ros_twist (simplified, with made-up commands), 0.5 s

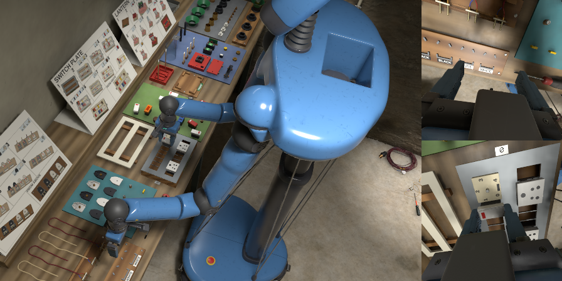R 419 -53 78, 0 0 -100, -100 7 0, 43. L 405 456 128, 0 0 -100, 0 -100 0, 94. Base. Camera 84 985 1508, 9 -61 -79, -95 -28 11

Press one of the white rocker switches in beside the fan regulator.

right_twist: {linear: {x: 0.001, y: 0.000, z: -0.024}, angular: {x: 0.00, y: 0.00, z: 0.00}}
right_gripper: {position: 0.034}
left_twist: {linear: {x: 0.000, y: 0.000, z: 0.000}, angular: {x: 0.00, y: 0.00, z: 0.00}}
left_gripper: {position: 0.094}
cmd_vel: {linear: {x: 0.000, y: 0.000}, angular: {z: 0.000}}
